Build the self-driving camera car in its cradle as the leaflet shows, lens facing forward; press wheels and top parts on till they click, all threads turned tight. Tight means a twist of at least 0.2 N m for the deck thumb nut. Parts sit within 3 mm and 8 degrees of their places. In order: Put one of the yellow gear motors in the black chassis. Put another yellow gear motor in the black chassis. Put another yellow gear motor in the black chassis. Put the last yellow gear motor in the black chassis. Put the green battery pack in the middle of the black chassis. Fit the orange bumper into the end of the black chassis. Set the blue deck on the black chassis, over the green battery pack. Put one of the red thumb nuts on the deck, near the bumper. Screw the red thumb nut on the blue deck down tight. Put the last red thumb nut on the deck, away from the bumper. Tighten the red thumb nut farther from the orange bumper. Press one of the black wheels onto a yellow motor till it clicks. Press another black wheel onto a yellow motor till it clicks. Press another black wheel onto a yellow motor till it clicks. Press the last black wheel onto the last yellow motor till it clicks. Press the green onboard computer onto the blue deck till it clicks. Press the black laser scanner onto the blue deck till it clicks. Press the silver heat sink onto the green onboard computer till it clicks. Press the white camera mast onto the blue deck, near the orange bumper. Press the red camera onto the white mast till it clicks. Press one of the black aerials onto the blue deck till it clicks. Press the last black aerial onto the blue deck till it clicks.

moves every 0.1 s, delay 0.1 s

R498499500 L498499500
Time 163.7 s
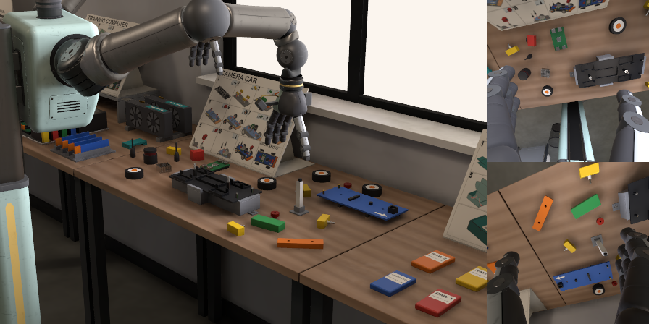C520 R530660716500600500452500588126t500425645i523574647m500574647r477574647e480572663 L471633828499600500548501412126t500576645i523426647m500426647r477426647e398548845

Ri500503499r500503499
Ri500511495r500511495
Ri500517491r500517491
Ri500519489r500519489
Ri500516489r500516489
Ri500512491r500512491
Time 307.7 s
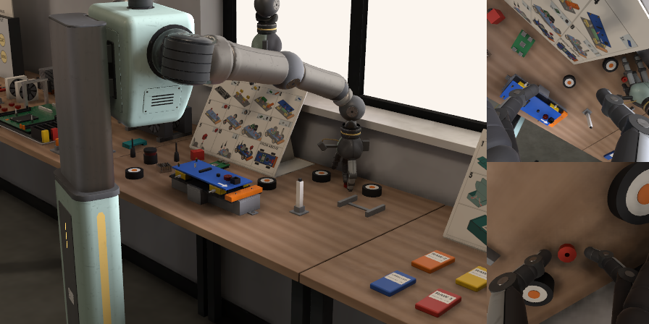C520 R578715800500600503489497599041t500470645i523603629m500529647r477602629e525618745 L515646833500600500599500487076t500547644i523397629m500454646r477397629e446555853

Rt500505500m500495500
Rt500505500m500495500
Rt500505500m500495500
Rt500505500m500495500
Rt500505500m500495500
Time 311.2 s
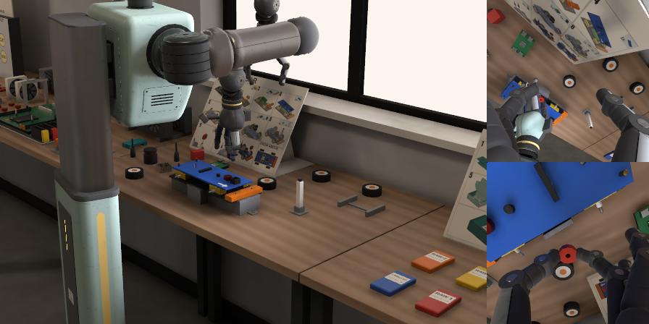C520 R487691796498600506469494595016t500482644i523578645m500516646r477577645e534594739 L515646833500600500599500487076t500547644i523397629m500454646r477397629e446555853

R451493496500496501500
R455494498500497500500e477491522
R463499497500498500500e476487520
R476507497e483497513
R488510498
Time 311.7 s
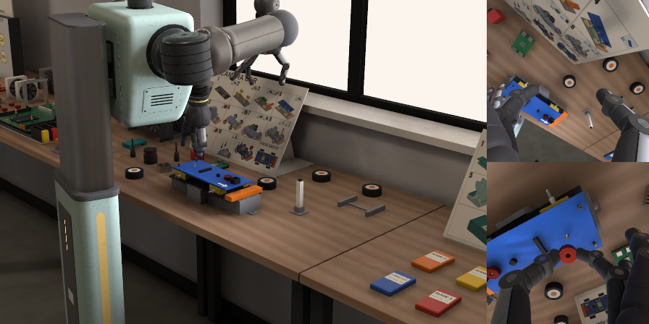C520 R464690795498600506465493593016t500482644i523578645m500516646r477577645e522592751 L515646833500600500599500487076t500547644i523397629m500454646r477397629e446555853

R497506499
R501501499501499500500
hold
R499499498500500500500
R499502498
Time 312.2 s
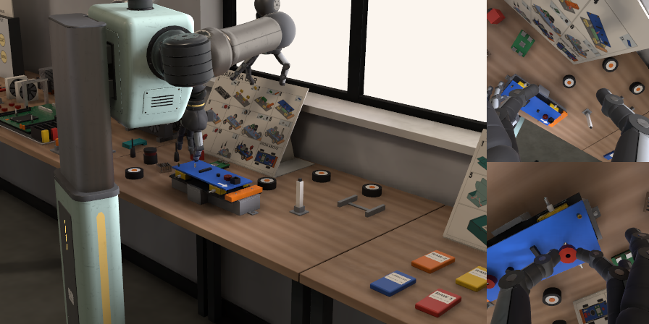C520 R462692795497600507464493593016t500482644i523578645m500516646r477577645e520593752 L515646833500600500599500487076t500547644i523397629m500454646r477397629e446555853

R501507498499500499500
R503511498
R502511498500500499500
R500509498
hold
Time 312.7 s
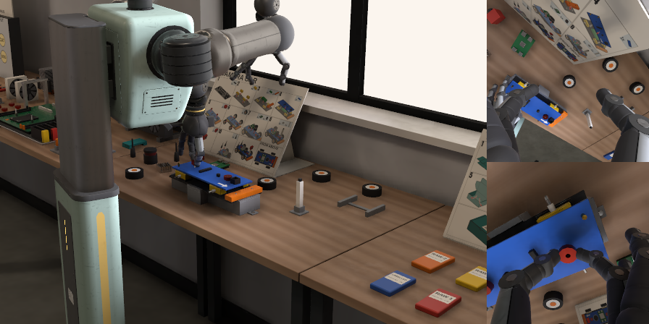C520 R463697794499600506464494593016t500482644i523578645m500516646r477577645e519595753 L515646833500600500599500487076t500547644i523397629m500454646r477397629e446555853

hold
hold
R499501499500516500500
R499500499500531500500
R499500499500537500500
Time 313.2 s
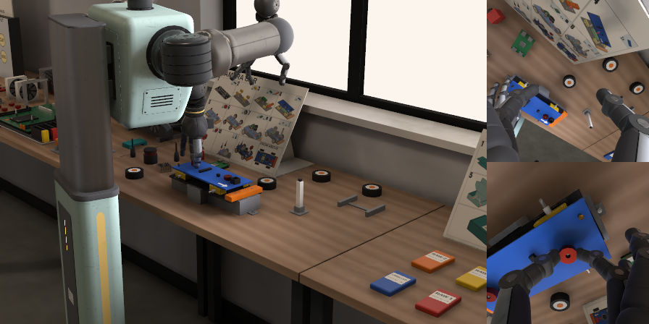C520 R463697794500600506479494598016t500482644i523578645m500516646r477577645e519597753 L515646833500600500599500487076t500547644i523397629m500454646r477397629e446555853

R499501499500535500500e497508502
R500500499500522500500
hold
R500500498500502500500
hold
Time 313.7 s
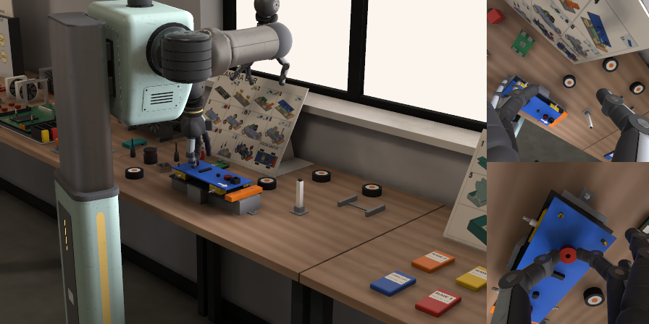C520 R463697794502600505519494598016t500482644i523578645m500516646r477577645e518600753 L515646833500600500599500487076t500547644i523397629m500454646r477397629e446554853

hold
Rt500523489m500464479
R500500499500501500500t500508497m500486495
Rt500499500m500500501
R500500498500499500500m500501500
hold
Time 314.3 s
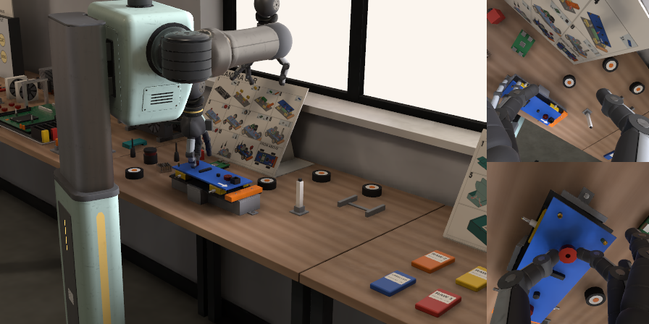C520 R463697794502600505520494598020t500481644i523578645m500518647r477577645e518600753 L515646833500600500599500487076t500547644i523397629m500454646r477397629e446554853

R500499499500500500500t500499500m500500499
R500495500t500497500m500501499
R500492500498500501500t500494500i500508496m500505500r500508496
R500489500496499502500t500493501i500514493r500514492
R499489499496500501500t500496501i500514492r500514492
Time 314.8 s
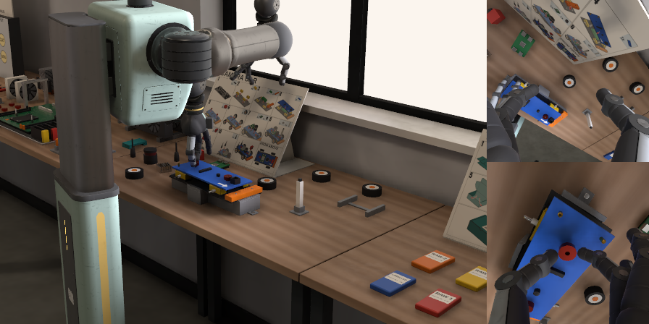C520 R463695795501600503520497598027t500477644i523582643m500522646r477581643e518600753 L515646833500600500599500487076t500547644i523397629m500454646r477397629e446554853

R499493499i500513491r500513492
R499497499499500500500i500511491r500510493
Ri500509493r500509494
Rr500507495
hold
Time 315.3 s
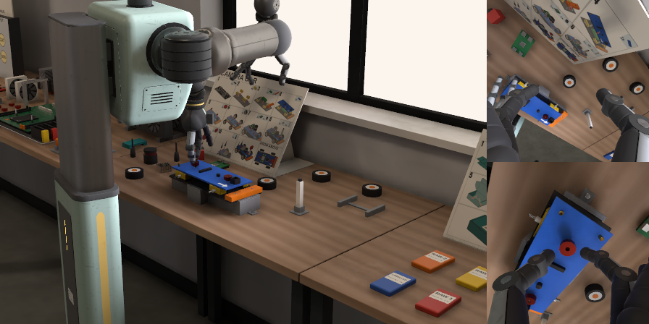C520 R463693795500600500520500598033t500474645i523601630m500524646r477600632e518598754 L515646833500600500599500487076t500547644i523397629m500454646r477397629e446554853

hold
R500500499
R501501500r500502498
Rr500502498
hold
R500499499
hold
R500499499500493500500t500502500m500499500r500502498
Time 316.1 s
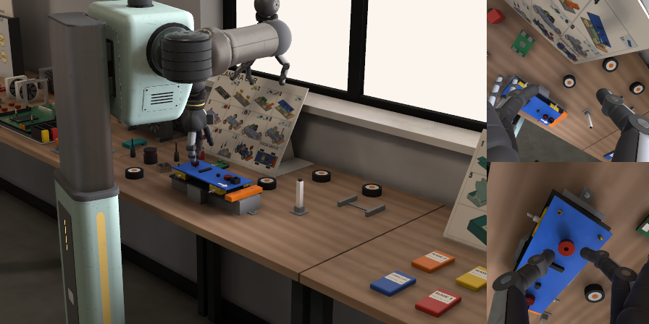C520 R463693795500600500520500598033t500474645i523602629m500524646r477601631e518598754 L515646833500600500599500487076t500547644i523397629m500454646r477397629e446554853

R500499499500471500500t500505500m500496500
R499499499501452500500
R499499498501444500500t500505500m500496500e496482502
R499499498500443500500t500505500m500496500
R499499498500443500500t500505500m500496500
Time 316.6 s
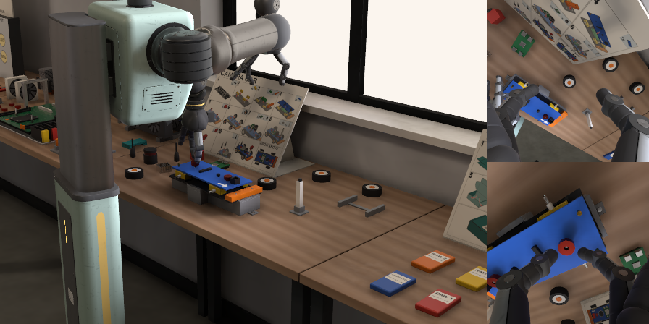C520 R463693795500600500460500592024t500478645i523602629m500520646r477600631e517593755 L515646833500600500599500487076t500547644i523397629m500454646r477397629e446554853

R499499498500442501500t500505500m500496500
R500499498500442500500t500505500m500496500
R500499498500443500500t500504500m500496500e497494501
R499499499500443500500t500504500m500496500e500499500
R500500499500444500500t500504500m500496500e502500499
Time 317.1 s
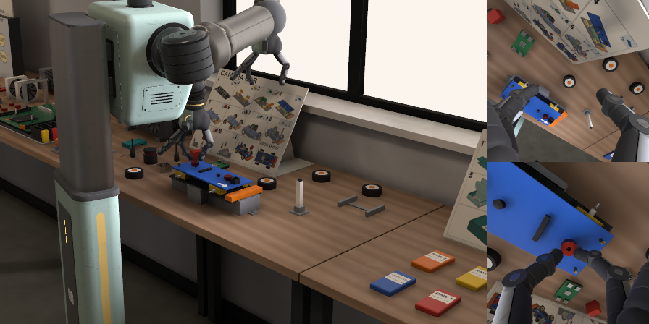C520 R463693795500600500400500506012t500485645i523602629m500514646r477600631e514586755 L515646833500600500599500487076t500547644i523397629m500454646r477397629e446554853

R500500498500444500500t500504500m500496500e500499500
R500499498500444500500t500504500m500496500e502499499
R500499499500443500500t500504500m500496500e502499499
R500500499500443500500t500504500m500496500e502499499
R500499499500443500500t500504500m500496500e500499500
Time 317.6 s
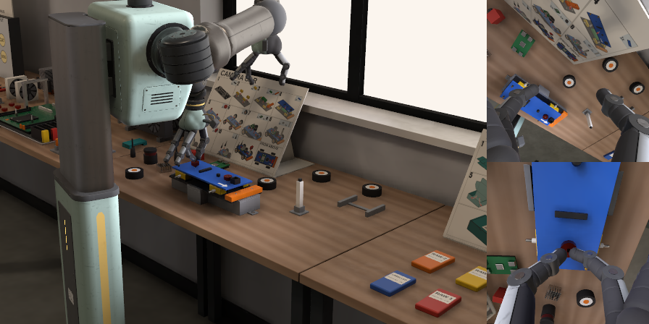C520 R463693795500600500447500415001t500490645i523602629m500509646r477600631e514586755 L515646833500600500599500487076t500547644i523397629m500454646r477397629e446555853

R499499498500444500500t500501499m500498499r500502498e502499499
R499500498500443501500t500504498i500496503m500493497r500499500e502500499
R500500499500443501500i500494505m500495498r500498502e502500499
R501499499501443500500i500494505r500498502e500501500
R500499499501443500500t500503499i500494505e500502500
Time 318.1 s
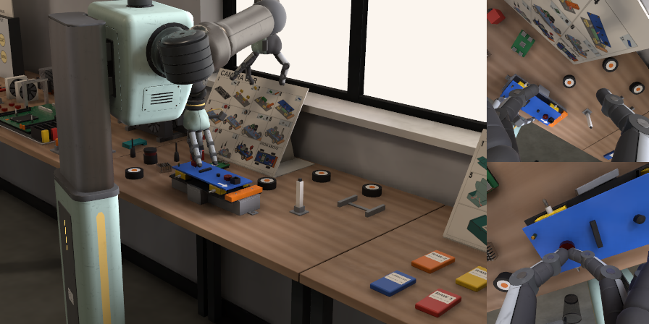C520 R463693795500600499550500413000t500492644i523599632m500506646r477597634e514585755 L515646833500600500599500487076t500547644i523397629m500454646r477397629e446554853

R499499499500444500500i500495504m500495498e500500500
R500499499500444500500t500503499i500497502r500499500e500500500
R500499499500443500500e502500499
R500500499500444500500i500499500r500499501e501503500
R499500499500443500500i500498501r500496503e501502500
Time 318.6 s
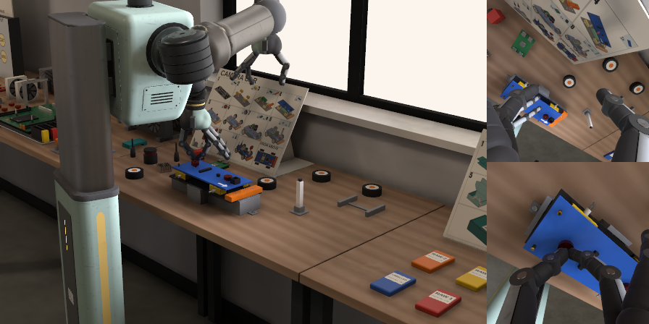C520 R464693795500600500600500503000t500492645i523593637m500507646r477595635e514585755 L515646833500600500599500487076t500547644i523397629m500454646r477397629e446554853

R499499499501449501500e501500499
R500499499501472500500r500499501
R500499499500492500500r500499501
Rm500496498r500499500
R499499499500500500500r500502498
